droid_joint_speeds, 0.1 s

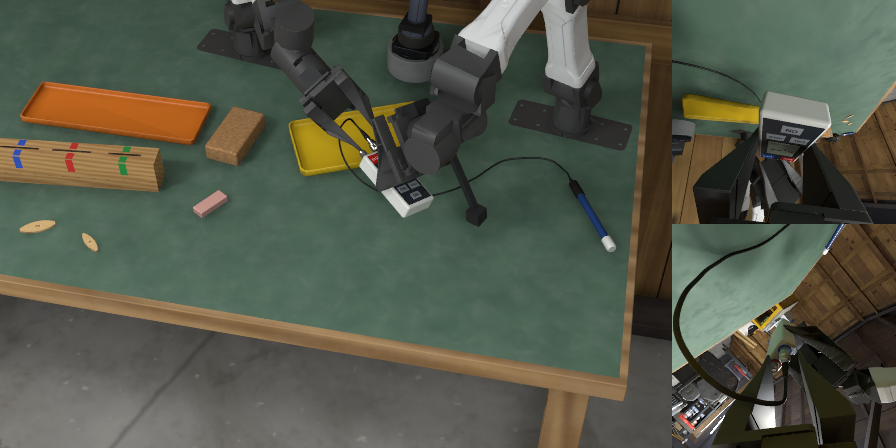R joints 42 2 136 -33 73 27, 350 51 129, 49 83 -25, -67 54 51, 34. L joints 15 19 89 70 45 -106, 404 115 115, -15 -70 -70, 87 -43 24, 55. Camera 1505 527 1250, -63 -29 -72, -39 92 -4

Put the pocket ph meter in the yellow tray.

[0.06, -0.05, -0.01, 0.07, 0.06, -0.34, 0.55, 0.00, 0.00, 0.00, 0.00, 0.00, 0.00, 0.41]
